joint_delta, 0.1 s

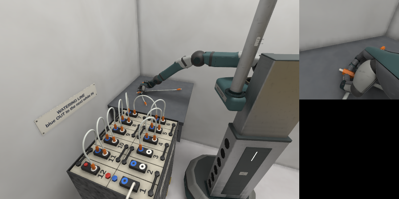R joints -64 86 46 -2 50, 382 732 840, -26 53 -81, 90 44 0, 3, tips 19 31 107, 19 54 109, 7 45 71. Torso joints 745. Base. Camera -702 541 1479, 84 7 -54, 8 -100 -1

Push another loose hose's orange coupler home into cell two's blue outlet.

R500486517496500497t503526482i507475477m500500498 B500500500
